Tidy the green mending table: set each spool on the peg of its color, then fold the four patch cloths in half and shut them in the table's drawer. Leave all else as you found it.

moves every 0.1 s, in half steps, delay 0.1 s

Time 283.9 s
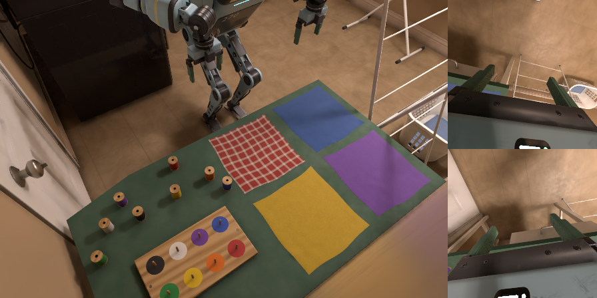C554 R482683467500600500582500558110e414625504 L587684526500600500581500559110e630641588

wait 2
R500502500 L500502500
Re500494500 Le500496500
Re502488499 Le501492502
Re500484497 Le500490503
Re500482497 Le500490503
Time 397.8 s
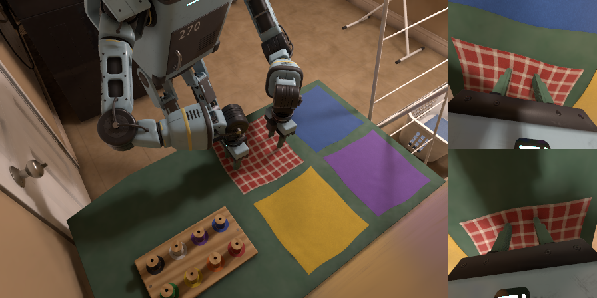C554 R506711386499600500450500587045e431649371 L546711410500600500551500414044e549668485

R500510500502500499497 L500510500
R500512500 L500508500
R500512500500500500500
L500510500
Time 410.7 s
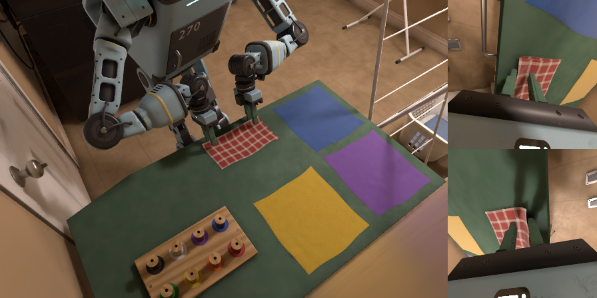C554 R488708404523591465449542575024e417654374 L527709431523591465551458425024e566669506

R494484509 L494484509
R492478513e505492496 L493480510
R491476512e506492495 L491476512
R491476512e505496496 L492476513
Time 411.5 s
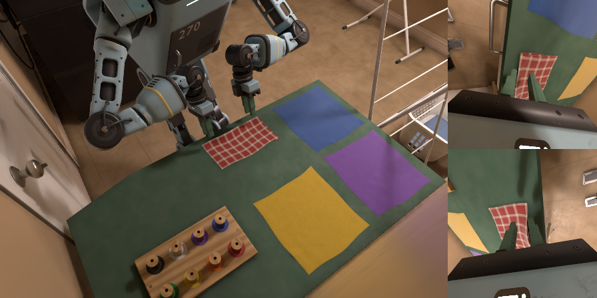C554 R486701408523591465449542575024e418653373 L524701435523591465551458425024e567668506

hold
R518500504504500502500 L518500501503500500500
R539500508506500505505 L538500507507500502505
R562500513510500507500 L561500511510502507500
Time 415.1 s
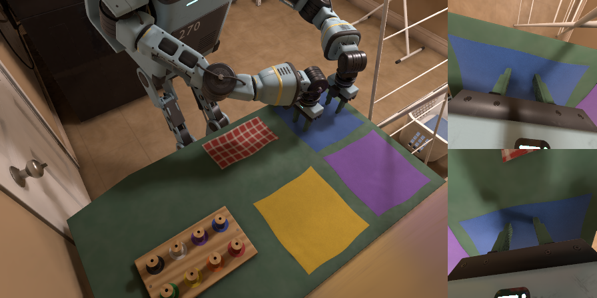C554 R570711427500600500446500584044e495647416 L607711452501600500555500416045e587649526

hold
hold
R499508498500500500493 L500508500500500500492
hold
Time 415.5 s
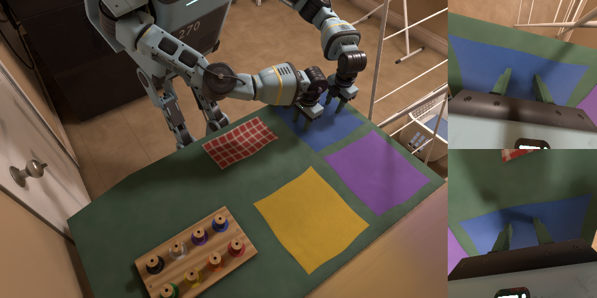C554 R570711427500600501445499584044e495647416 L607711452501600500554500416045e587649526

hold
hold
R502508496497500500493 L500508497498500501493
hold
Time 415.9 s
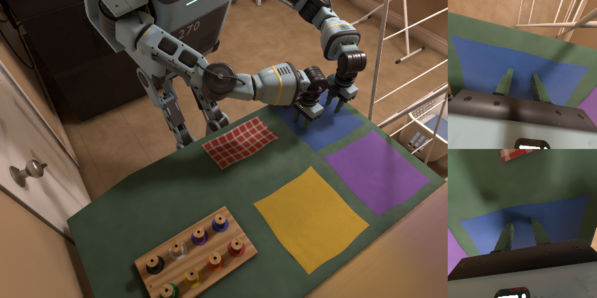C554 R570711428500600501445499584032e495647416 L606711452500600501554500416032e587649526

R502508496500500500493 L502508499499500498493
hold
R502508493499502498494 L502508499500500500494
hold
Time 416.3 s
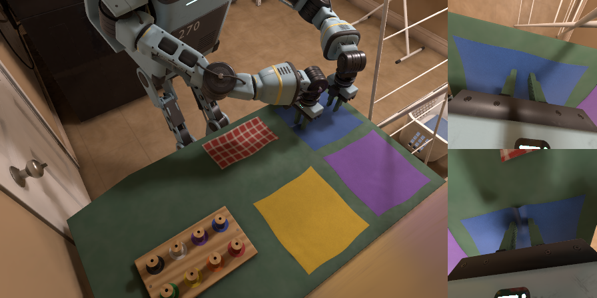C554 R570711428500600501445499584019e495647416 L606711452501600501554500416020e587649526

hold
R501508494498500501493 L502508499497500500493
hold
L502508499500500500500
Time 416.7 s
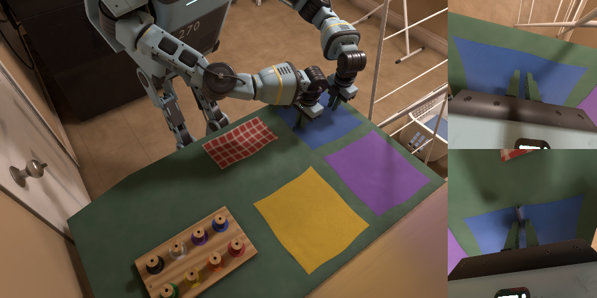C554 R570711428500600500445500584013e495647416 L606711452500600500554500416012e587649526

hold
R499508496499500498495 L503508498500500500495
hold
L502508499500500500503
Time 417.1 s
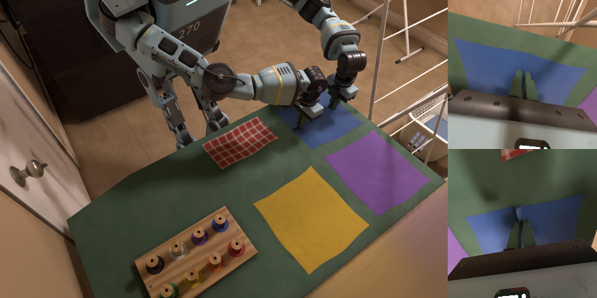C554 R571711427501600500445500584006e495647416 L606711452500600500554500416005e587649526

hold
R499508496500500503495 L502508499499500498495
hold
hold
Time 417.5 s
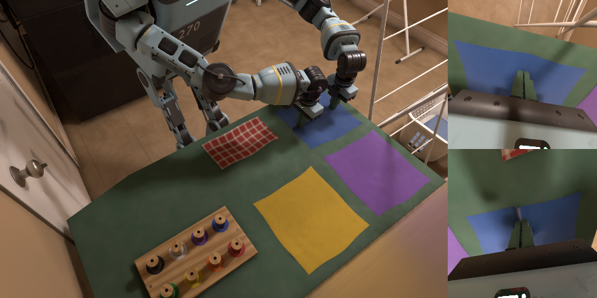C554 R571711427500600500445500583002e495647416 L606711452501600500554500416000e587649526

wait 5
L502500499
L502490499500500500520
R498502497 L502484499
R498496497 L500484500500500500538
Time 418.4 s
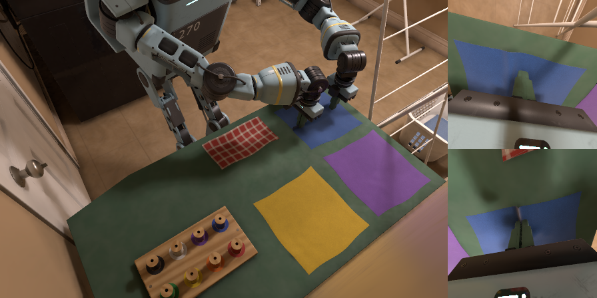C554 R571711427500600500445500583002e495647416 L607711452501600500554500416002e587649526

R499490498 L500488500
R500484500 L499492498500500500521
R500484500
R499486498
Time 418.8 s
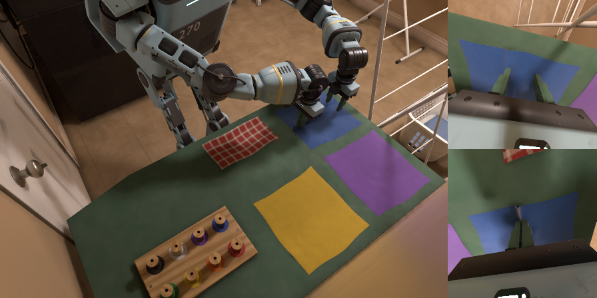C554 R570709427500600500445500584002e495646415 L607708452501600500554500416052e587648526

R500492500 L499502498
hold
hold
hold
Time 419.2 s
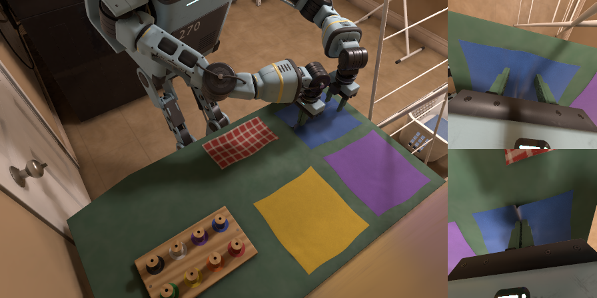C554 R570707427500600500445500584002e495646415 L606708452501600500554500416052e587648526

L498508501
L498516501
L500518500
L500516500
L500514500
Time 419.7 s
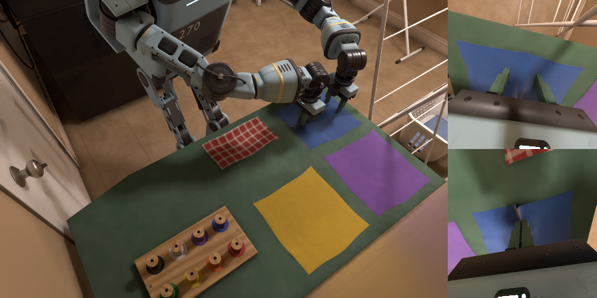C554 R570707427500600500445500584002e495646415 L606710452501600500554500416052e587649526

L500512500
hold
hold
L500508500500500500494
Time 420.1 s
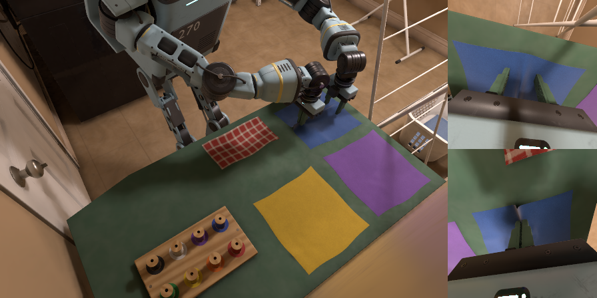C554 R570707427500600500445500584002e495646415 L606711452501600500554500416052e587649525

hold
hold
hold
L500508500498500501495
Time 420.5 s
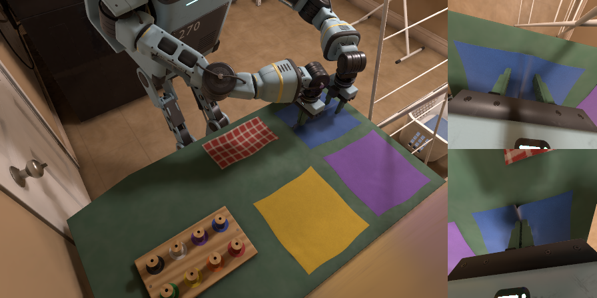C554 R570707427500600500445500584002e495646415 L606711452500600501554500416046e587649525

hold
hold
hold
L500508500499500498494
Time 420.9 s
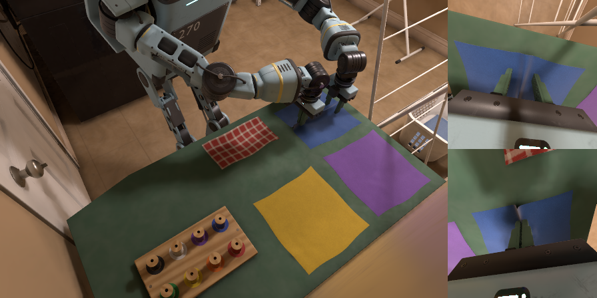C554 R570707427500600500445500584002e495646415 L606711452500600500554500416042e587649525

hold
L502508499
hold
L502508499500500500495
hold
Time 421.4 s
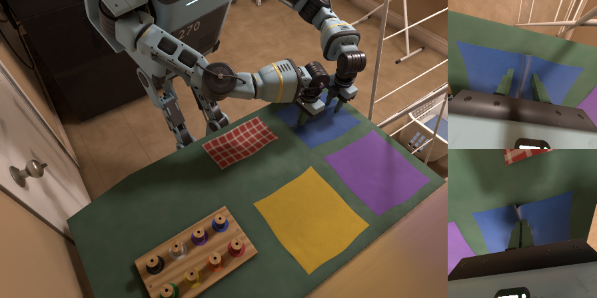C554 R570707427500600500445500584002e495646415 L606711452500600500554500416036e587649525

hold
hold
L502508499499500498495
hold
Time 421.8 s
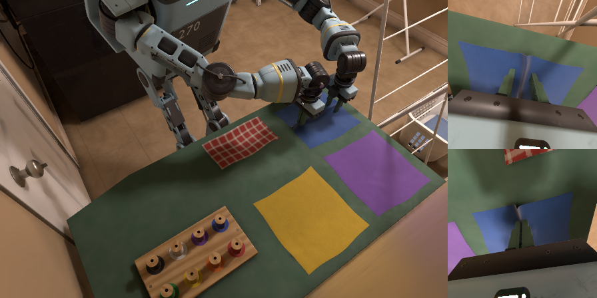C554 R570707427500600500445500584002e495646415 L606711452500600501554500416027e587649525

hold
hold
L500508500498500501494
hold
L502508499
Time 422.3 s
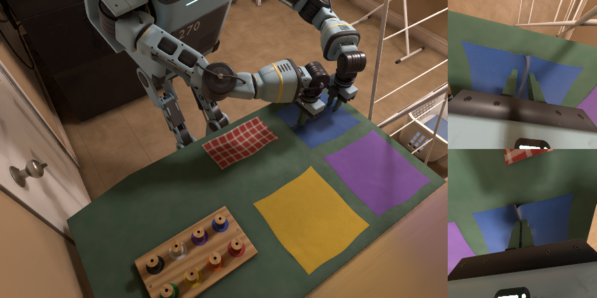C554 R570707427500600500445500584002e495646415 L606711452500600500554500416022e587649525

hold
L502508499499500498495
hold
hold
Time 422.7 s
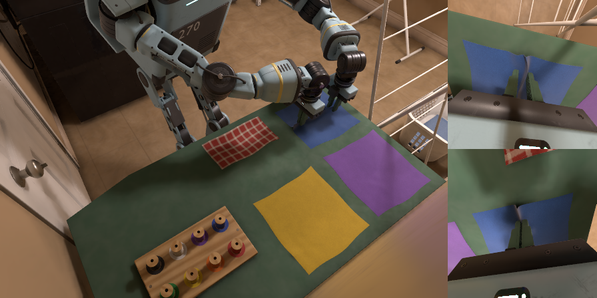C554 R570707427500600500445500584002e495646415 L606711452500600500554500416017e587650526

hold
L502508499500500500494
hold
hold
hold
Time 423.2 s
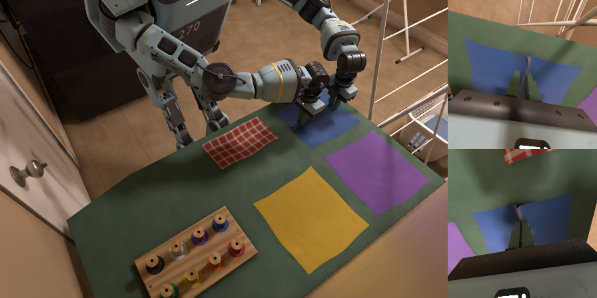C554 R570707427500600500445500584002e495646415 L606711452500600501554500416012e587649525

L502508499500500500496
hold
hold
hold
L500508500500498500495
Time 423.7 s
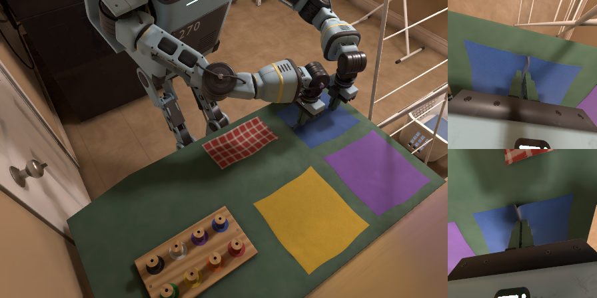C554 R570707427500600500445500584002e495646415 L606711452500600501554500416006e587649525

hold
L500508503500500500500
hold
hold
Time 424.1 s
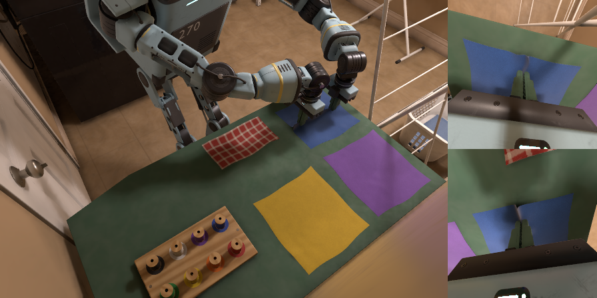C554 R570707427500600500445500584002e495646415 L606711452501600500554500416002e587649525

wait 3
R499490498 L497496502
R495478496 L496482501
R491466492 L496462498
R489460488 L495448496
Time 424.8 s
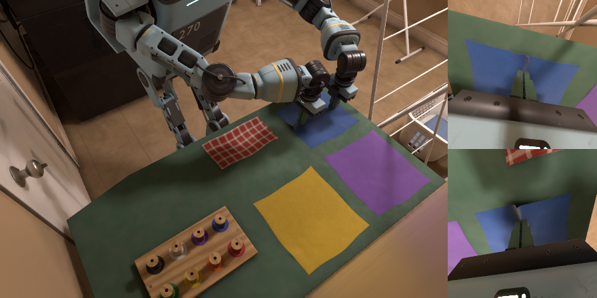C554 R570705427500600500445500584002e494645413 L606710452500600500554500416002e587649526

R486454485 L491444492
R484454485 L488446487
R484456482 L485448484
R487458482e491480472 L487450482
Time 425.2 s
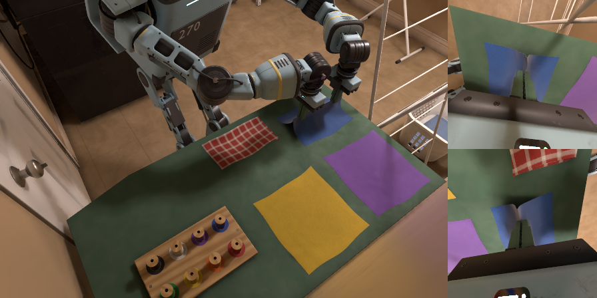C554 R567695424500600500445500584002e492643407 L604699450500600500554500416002e588645525

R491458479 L490450480e505476481
R495460474 L492452476e505474476
R498460471 L495452471
R497466470 L497458467
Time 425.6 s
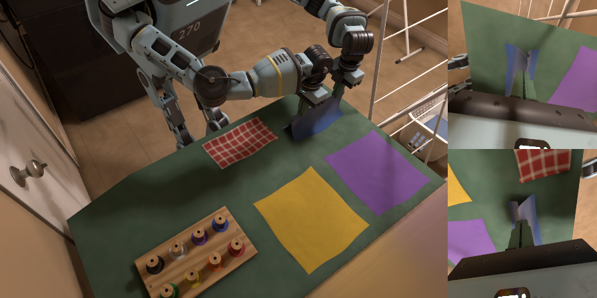C554 R566685420500600500445500584002e491639402 L601687445501600500554500416002e589641520

R499470473 L500464470
R500478483 L497476480
R501490492 L498488491
hold
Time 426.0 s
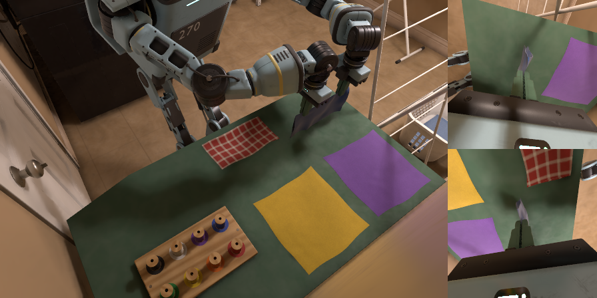C554 R565679414500600500445500584002e490635400 L601680439500600501554500416002e589637514

R500500500
hold
R500500500
hold
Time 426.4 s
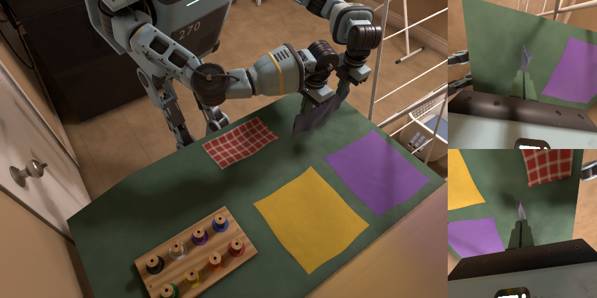C554 R565679414500600500445500584002e490635399 L601679439500600500554500416002e589637514

hold
hold
hold
hold
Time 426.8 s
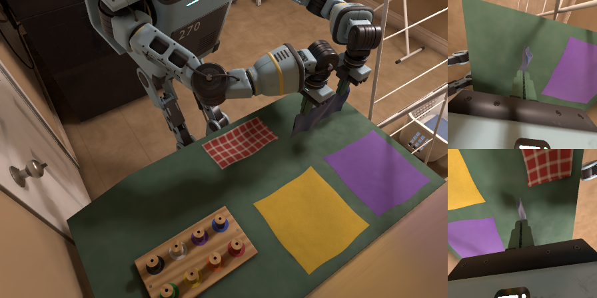C554 R565679414500600500445500584002e491635400 L601679439500600500554500416002e589637514

hold
hold
hold
hold
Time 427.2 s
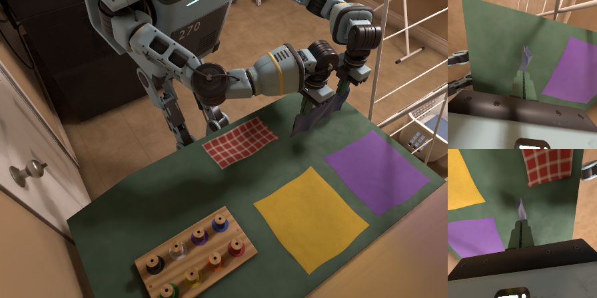C554 R565679414500600500445500584002e490635400 L601679439500600500554500416002e589637514

hold
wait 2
R495508506499500498500 L496508505497500500500
R491516514498500497500 L491516512496500498500
R486524521495500496500 L486524521495500496500
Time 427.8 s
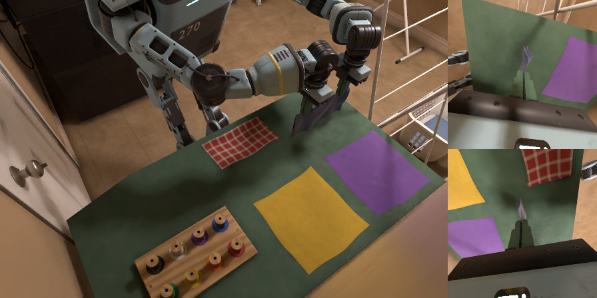C554 R565679414500600500445501584002e490635399 L601680439501600500554499416002e589637514

R482528526492500496500 L483530528492500496500
R480534530492500496500 L482534529492500496500
R480532530494500495500 L482532529491500494500
R480532530492500493500 L482532529491500494500
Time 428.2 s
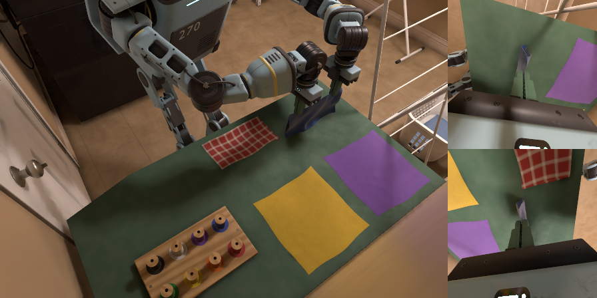C554 R562685420503600494445507583002e487641398 L597686445504600495554493416002e590642523

R480532530490500493500 L480532530490500493500
R480530530488498491500 L480532530490500493500
R480530530490498493500 L480530530488500494500
R480530530488500494500 L480530530487500492500
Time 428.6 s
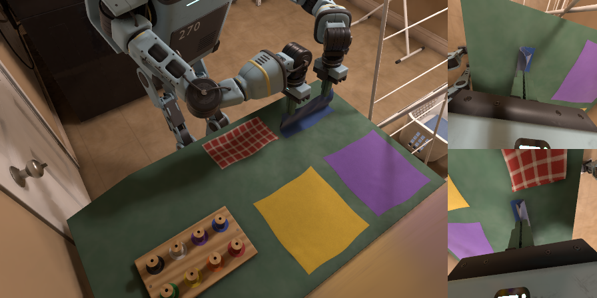C554 R557692426509599487446516582002e484647398 L593693451509599487554484417002e589646534

R480530530487500492500 L482530529488498491500
R480530530488500491500 L482530529490500493500
R481530527490500493500 L482530529488500494500
R482528526490500493500 L483528528487500492500
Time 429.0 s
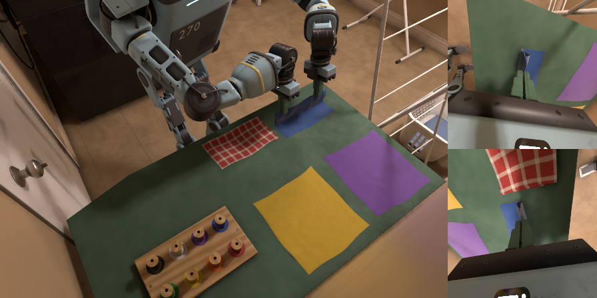C554 R553698432515596478447527580002e483652400 L589699457515597478553474419002e587649545

R483526528488500491500 L483528528488500491500
R482526526488500491500 L482528526488500491500
R484526525488500494500e502510513 L484526525487500492500
R486522521491500494500 L486522521491500494500
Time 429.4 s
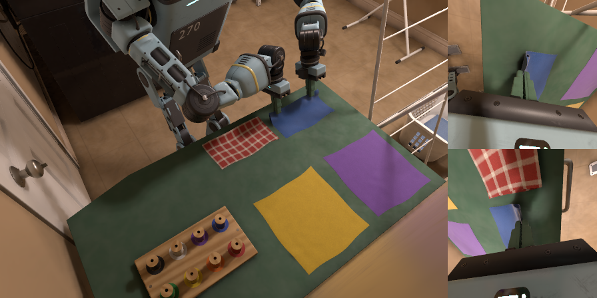C554 R549704438520593470449537578002e482656402 L585705463521593470551463422002e585650556

R489516516494500495500 L491516514495500496500
L495508506496500498500
R500502503
hold
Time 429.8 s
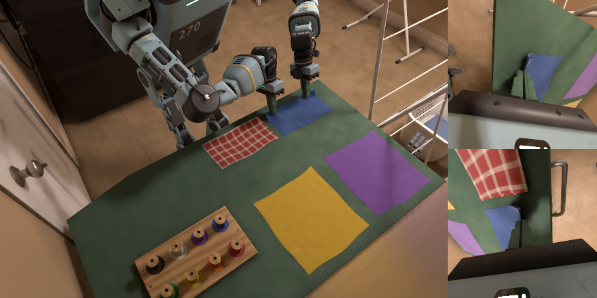C554 R547708441523591465450542576002e482657404 L583709466523591465549458424002e583651561

hold
R500500500500500500510 L500500500500500500510
hold
hold
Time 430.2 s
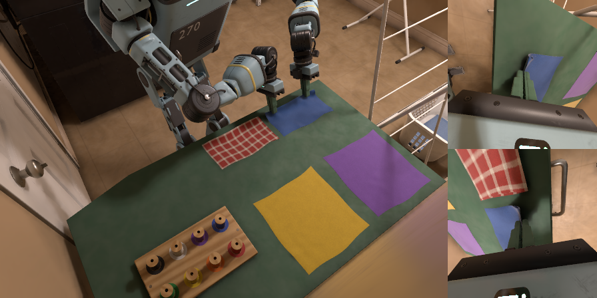C554 R547708442523591465450542576009e482657404 L583709466523591465549458424008e583651561

hold
R500500500500500500512 L500500500500500500512
hold
hold
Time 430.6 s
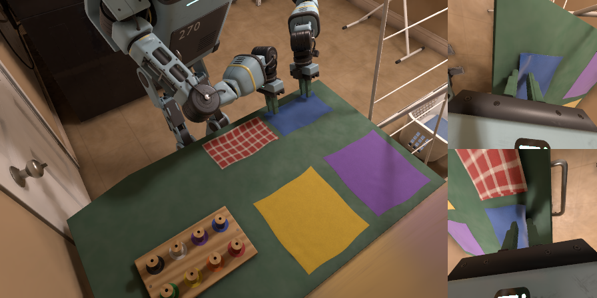C554 R547708442523591465450542576024e482657404 L583709466523591465549458424024e583651561

R498494501 L498494501
R497488502 L496488505503500500500
R495478506501500502500 L496478508
R493472510502500503500 L494472509504500502500
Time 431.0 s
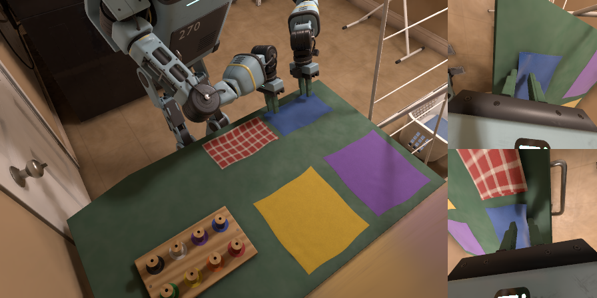C554 R547707442523591465450542576024e482657404 L582707467523591465550458424024e583650561

R492468513505500504500 L491468512504500505500
R491468512 L492468513504500502500
R494474509502500503500 L494474509504500502500
R495482506 L495482506
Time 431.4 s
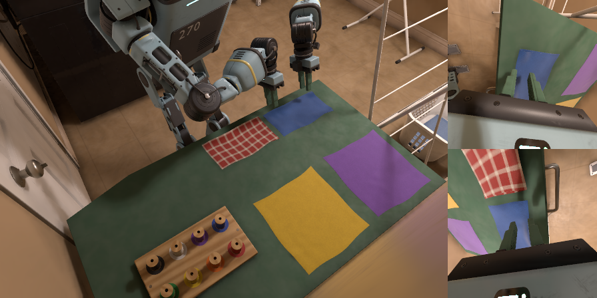C554 R545700444522592468449539577024e483656404 L581701469522592468550461423024e584647562

R498490504501500502500 L498490504
hold
hold
hold
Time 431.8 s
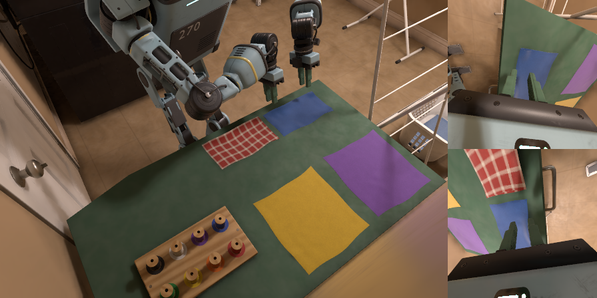C554 R545698445520593468449538577024e484655404 L580698470521593469551462422024e585646563

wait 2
B506498498
B517493494
B530487488
B541481484
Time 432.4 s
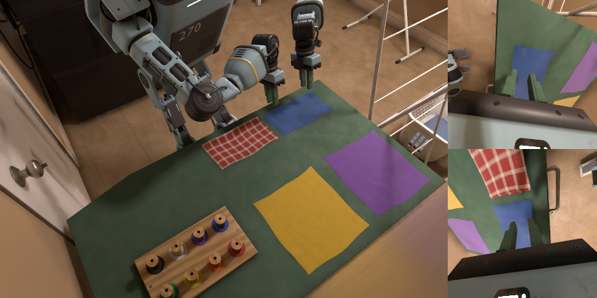C554 R546697441520592468450538578024e484655401 L582698465521592468550462422024e586646559

B549477481
R500500497 B554476479
B554476479
B550477480
